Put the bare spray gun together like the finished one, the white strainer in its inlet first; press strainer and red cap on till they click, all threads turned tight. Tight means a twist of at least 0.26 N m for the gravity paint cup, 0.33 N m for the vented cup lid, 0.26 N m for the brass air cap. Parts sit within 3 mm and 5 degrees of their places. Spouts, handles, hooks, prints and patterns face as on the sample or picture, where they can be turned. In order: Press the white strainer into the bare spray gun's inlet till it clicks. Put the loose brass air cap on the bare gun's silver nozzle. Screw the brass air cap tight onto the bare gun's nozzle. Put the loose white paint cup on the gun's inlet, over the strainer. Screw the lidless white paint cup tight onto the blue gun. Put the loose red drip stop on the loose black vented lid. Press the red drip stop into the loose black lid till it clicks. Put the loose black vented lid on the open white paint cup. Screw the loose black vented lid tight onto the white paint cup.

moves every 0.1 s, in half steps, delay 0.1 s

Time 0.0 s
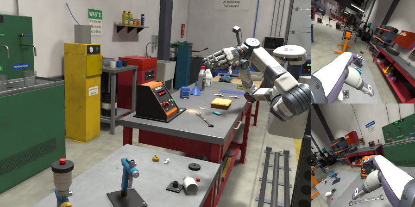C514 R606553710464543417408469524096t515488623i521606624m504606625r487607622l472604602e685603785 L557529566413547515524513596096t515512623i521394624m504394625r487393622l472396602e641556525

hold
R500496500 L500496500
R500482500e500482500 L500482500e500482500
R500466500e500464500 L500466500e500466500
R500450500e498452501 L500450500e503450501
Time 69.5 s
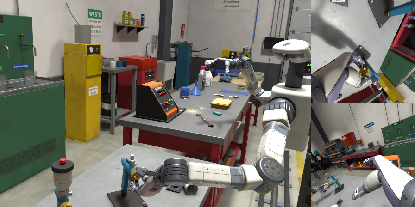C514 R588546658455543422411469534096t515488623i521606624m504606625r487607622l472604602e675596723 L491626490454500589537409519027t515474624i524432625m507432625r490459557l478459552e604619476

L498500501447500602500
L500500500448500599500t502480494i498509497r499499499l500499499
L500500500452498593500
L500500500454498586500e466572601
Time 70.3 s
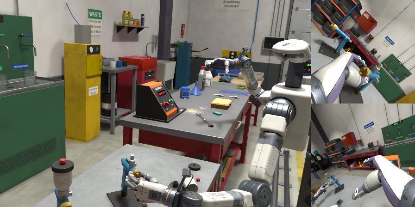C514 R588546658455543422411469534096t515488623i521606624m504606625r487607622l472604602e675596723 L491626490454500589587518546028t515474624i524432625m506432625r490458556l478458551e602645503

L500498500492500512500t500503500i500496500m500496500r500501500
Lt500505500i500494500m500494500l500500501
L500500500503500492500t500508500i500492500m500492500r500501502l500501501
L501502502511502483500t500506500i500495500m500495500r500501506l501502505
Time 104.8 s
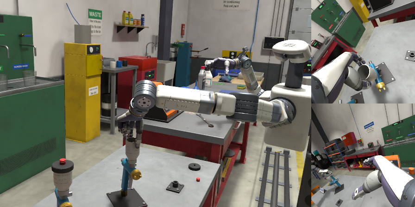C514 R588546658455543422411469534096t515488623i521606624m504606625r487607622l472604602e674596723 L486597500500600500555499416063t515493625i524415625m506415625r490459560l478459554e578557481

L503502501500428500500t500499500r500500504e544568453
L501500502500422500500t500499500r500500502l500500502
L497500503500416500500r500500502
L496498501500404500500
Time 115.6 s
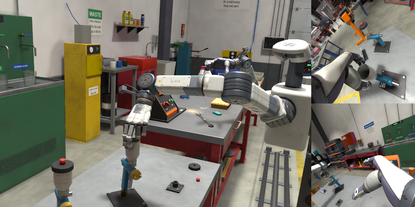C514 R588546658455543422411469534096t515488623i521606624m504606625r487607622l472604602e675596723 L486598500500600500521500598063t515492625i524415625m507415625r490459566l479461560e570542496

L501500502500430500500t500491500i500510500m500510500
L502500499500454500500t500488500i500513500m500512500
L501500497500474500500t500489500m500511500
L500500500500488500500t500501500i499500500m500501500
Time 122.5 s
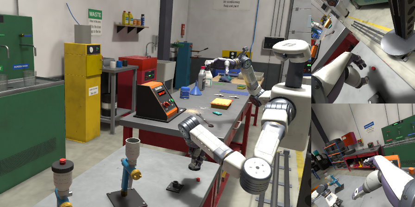C514 R588546658455543422411469534096t515488623i521606624m504606625r487607622l472604602e675596723 L555644555493600499443495418030t515476624i523431625m506431625r490460566l478461560e592615479

L515544511502510489500
L506522504
hold
hold
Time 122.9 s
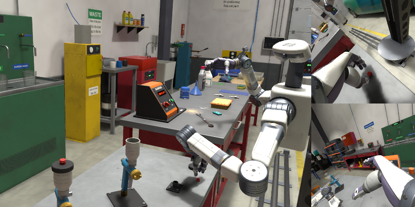C514 R588546658455543422411469534096t515488623i521606624m504606625r487607622l472604602e675596723 L558652557500600500437500422030t515476624i523431625m506431625r490460566l478461560e592618481

L500500500
L500502500500502500500
hold
hold
L499512498
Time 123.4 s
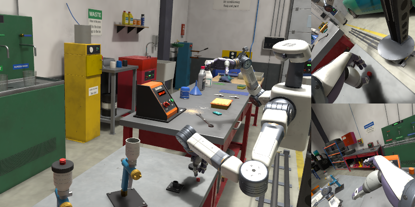C514 R588546658455543422411469534096t515488623i521606624m504606625r487607622l472604602e675596723 L558652557500600500437500423030t515476624i523431625m506431625r490460566l478461560e592618481

L499524498
L501530497
L499528498
L500522500
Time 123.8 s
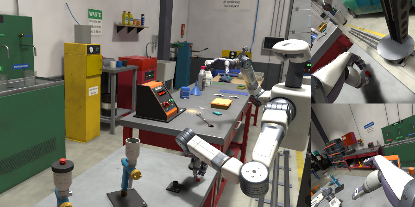C514 R588546658455543422411469534096t515488623i521606624m504606625r487607622l472604602e675596723 L558657557500600500437500423030t515476624i523431625m506431625r490460566l478461560e594620482

L500516500
L500508500
hold
hold
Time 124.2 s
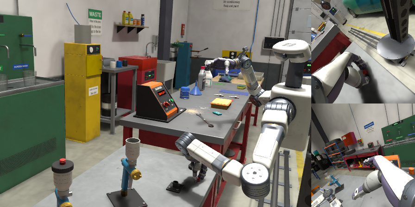C514 R588546658455543422411469534096t515488623i521606624m504606625r487607622l472604602e675596723 L558660557500600500437500422030t515476624i523431625m506431625r490460566l478461560e594621482

Lt500496500i500505500m500505500
hold
Lt500496500i500505500m500505500
Lt500496500i500505500m500505500
Li500505500m500505500
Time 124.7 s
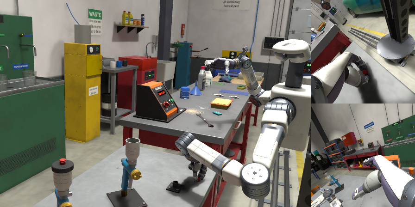C514 R588546658455543422411469534096t515488623i521606624m504606625r487607622l472604602e675596723 L558660557500600500437500423022t515472624i523435625m506436625r490460566l478461560e594621482

Lt500496500i500505500m500505500
Lt500496500i500505500m500505500
Lt500496500i500505500m500505500
Lt500501500m500500499
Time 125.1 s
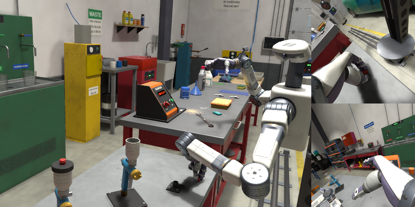C514 R588546658455543422411469534096t515488623i521606624m504606625r487607622l472604602e675596723 L558660557500600500437500423013t515468624i524441626m506441625r490460566l478461560e594621482

Lt500495499i500502499m500501499r500500499
Lt501490497i499503498m500503498r500500497l501500498
Lt501488496m500504498
Lt501492498m500504499r500500497l501499497
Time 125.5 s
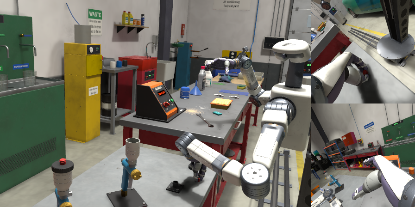C514 R588546658455543422411469534096t515488623i521606624m504606625r487607622l472604602e675596723 L558659557500600500437500423011t515468624i524443626m506442625r490460565l478461559e594621482

Lt500494498r500500497
Li499505499r500500497l501500498
Lt500493498r500500497l500500498
hold
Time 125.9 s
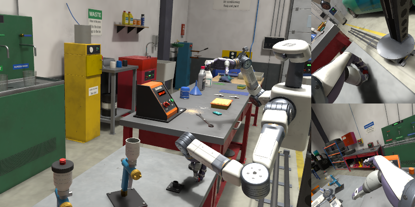C514 R588546658455543422411469534096t515488623i521606624m504606625r487607622l472604602e675596723 L558660557500600500437500423010t515467624i524442626m506442625r490460561l479460556e594621482

Lr500499497l500500498
L501490502500498500500t501492498m500504498l500499498
L501472502501496502500r500499497l500499498
L499458515501490504500i499504498l500499498
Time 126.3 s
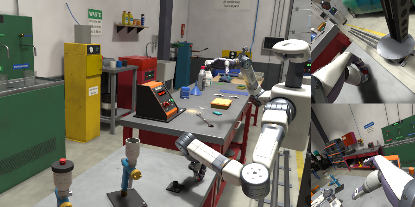C514 R588546658455543422411469534096t515488623i521606624m504606625r487607622l472604602e675596723 L558658557500600500437500422010t515467624i524443626m507443625r490459558l479459553e594620481

L501456536503478507500t501491498r500499498l500499498
L501464558505470507500
L501474570507468506500r499499499
L501482575505468502500t500491497r499499500
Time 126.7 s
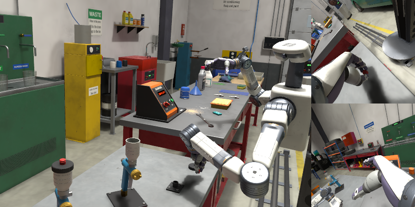C514 R588546658455543422411469534096t515488623i521606624m504606625r487607622l472604602e675596723 L558651564496600502448499414010t516467624i523442625m507443625r490458556l478458551e593620482

L499486575502466499500t500489497i499505498m499505498
L497492576500466496500i499506498r500499500
L495500577500468494500
L497508565498474494500
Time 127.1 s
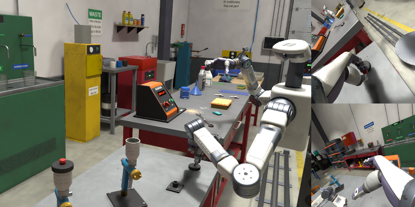C514 R588546658455543422411469534096t515488623i521606624m504606625r487607622l472604602e675596723 L558648581496600502472501404009t515467624i523442625m506443625r490457556l478458551e586627492

L497518548498482494500
L499520526498488494500
L499516509
L500508500
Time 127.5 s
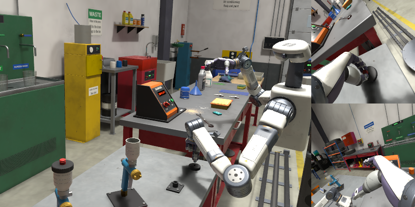C514 R588546658455543422411469534096t515488623i521606624m504606625r487607622l472604602e675596723 L558651590500600500484500401009t515467624i524442625m506443625r490457556l478458551e584630498

L500504500
L500502500
hold
hold
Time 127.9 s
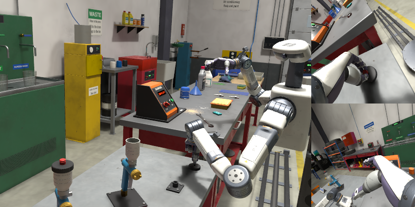C514 R588546658455543422411469534096t515488623i521606624m504606625r487607622l472604602e675596723 L558652590500600500485500401009t515467624i524442625m506443625r490457556l478458551e585631498

hold
L500504500
L501508502
L501512502
L500514500
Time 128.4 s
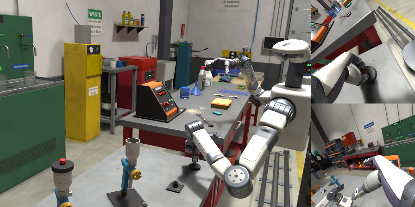C514 R588546658455543422411469534096t515488623i521606624m504606625r487607622l472604602e675596723 L558653590500600500484500401009t515467624i524442625m506443625r490457556l478458551e585631498

L500512500
L500510500
hold
hold
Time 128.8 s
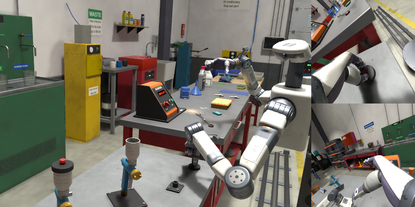C514 R588546658455543422411469534096t515488623i521606624m504606625r487607622l472604602e675596723 L558655590500600499484500401009t515467624i524442625m506443625r490457556l478458551e586632498

hold
Lt500492497i499504498m500504498
Lt500497499i500501499m500501499
Lt500501500i500499500m500499500
Lt500503500i500497500m500497500
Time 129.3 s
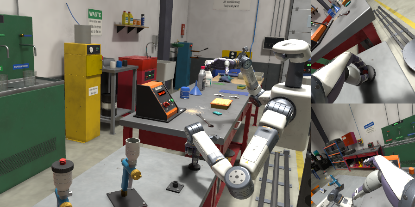C514 R588546658455543422411469534096t515488623i521606624m504606625r487607622l472604602e675596723 L558655590500600500484500401011t515467624i524442625m506442625r490457556l478458551e586632498

Lt500504500i500496500m500496500
hold
Lt500501500i500497500m500497500r500501502l500501501
Lm500498500r500500504l500500503
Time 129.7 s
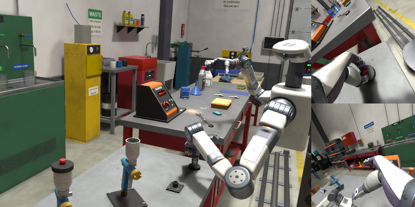C514 R588546658455543422411469534096t515488623i521606624m504606625r487607622l472604602e675596723 L558655590500600500484500401019t515471624i524438625m506438625r490457556l478458551e586632498

L500498500t500499500r500501504l500501503
L499486498r500502506l501502506
L499474498t500495500i500503500m500505500r500502507l501502506
L500478500
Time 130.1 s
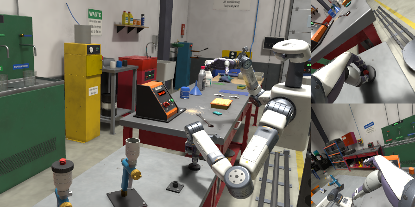C514 R588546658455543422411469534096t515488623i521606624m504606625r487607622l472604602e675596723 L558653590500600500484500401017t515469624i524437625m506437625r490459563l478461557e585631498

Li500503500
Lt500496500i500504500m501505500
Lm501505500
Lt500496500i500504500m500505500
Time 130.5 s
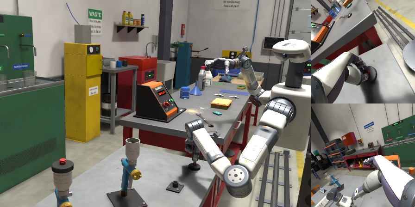C514 R588546658455543422411469534096t515488623i521606624m504606625r487607622l472604602e675596723 L558652590500600500484500401008t515465624i524441625m506443625r490460566l479461559e584631498

Lt500496500i500504500m500505500
Lt500496500i500504500m500504500
Lt500496500i500504500
Lt500496500i500504500
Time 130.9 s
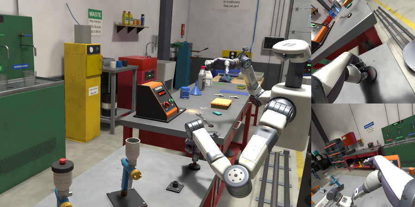C514 R588546658455543422411469534096t515488623i521606624m504606625r487607622l472604602e675596723 L558652590500600500484500401000t515460624i524446625m507449625r490460566l479461559e584631498

Lt500497499i500501500m499502499r500500499
L499506498t500493497i499503499m499504498r500500498l500500498
L499514498t501488496i498505498m499506497r500500497l501500497
L499520498t500496499i499501499m500502499r500500497
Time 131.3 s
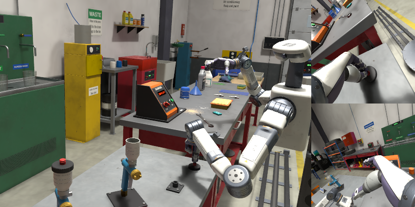C514 R588546658455543422411469534096t515488623i521606624m504606625r487607622l472604602e675596723 L558652590500600500484500401000t515458624i524448625m506450625r490460565l478461558e585631498

L499522498r500500497l501499497
L499526496500500500500t501494498i500502499m500505498r500500497
L499532496
L498532494t501491497i500502500r500499498l500500499
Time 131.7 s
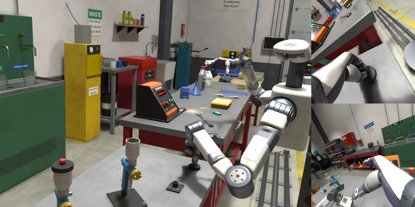C514 R588546658455543422411469534096t515488623i521606624m504606625r487607622l472604602e675596723 L558653590499600501485501401000t515459624i523450624m506451624r490460561l479460555e586631497

Lt501490497m500504499r500499498l500499498
Lt501488496i499502500m499505499r500499498
Lt501487495i499503499m499505498r500499498l500499498
hold
L495534493r500499498l500500498
L495536493
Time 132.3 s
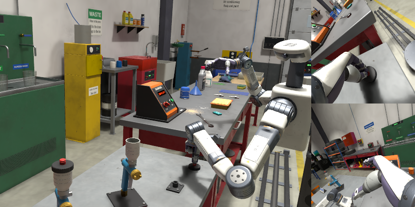C514 R589546658455543422411469534096t515488623i521606624m504606625r487607622l472604602e675596723 L558653590499600502484502401000t515460624i523451624m506453624r490458557l478459552e586631497

L495538493
hold
hold
L494504500500500500500r499499499l500499500
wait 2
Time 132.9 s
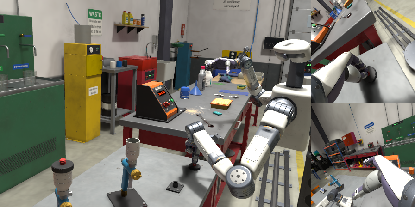C514 R588546658455543422411469534096t515488623i521606624m504606625r487607622l472604602e675596723 L558653590499600502484502401000t515458624i523450624m506453625r490457556l478458551e586631497

hold
Li499503499m500503498
R498502501 L501508497497500499500t501489496
L504516494495500498500m500504498
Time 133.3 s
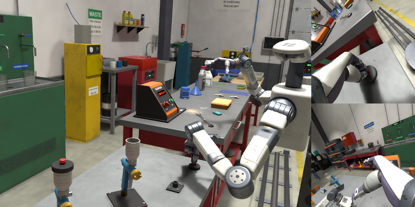C514 R588546658455543422411469534096t515488623i521606624m504606625r487607622l472604602e675596723 L557653591499600502485502401000t515458624i523450624m506452625r489457556l478458551e586631497

L504512494m500503498
L505502496495502498500
L503498497t501491497i500501499m500501498l500501501
L502498499t500501499i501495500m500494500r500500503l501502503
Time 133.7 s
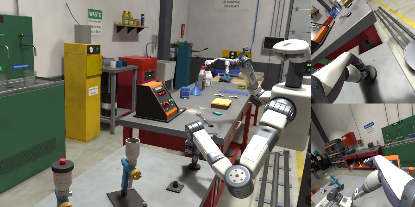C514 R588546658455543422411469534096t515488623i521606624m504606625r487607622l472604602e675596723 L558653590500600500484500401000t515458624i523449625m506451625r489457556l478458551e585631498

L502498499t500511501i501488501m500487501r501504506l501502506
Lt500515501i501487501m500485501r501504507l501502507
Li500490501r500502506
hold
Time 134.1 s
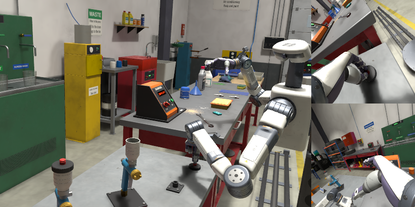C514 R588546658455543422411469534096t515488623i521606624m504606625r487607622l472604602e675596723 L558653590500600500484500401016t515468624i524437625m506437625r490461563l479461557e585630498

Ll500500501
Lr500500502l500500501
L500506500r500500501
L501518502
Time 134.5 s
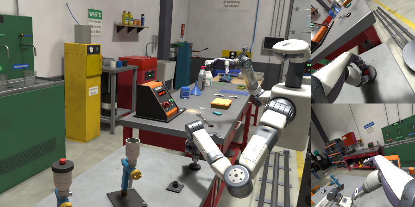C514 R588546658455543422411469534096t515488623i521606624m504606625r487607622l472604602e675596723 L558653590500600500484500401023t515472624i524435626m506434625r490460566l478461559e585630497

L501524502
L500516500
L500506500
L500502500
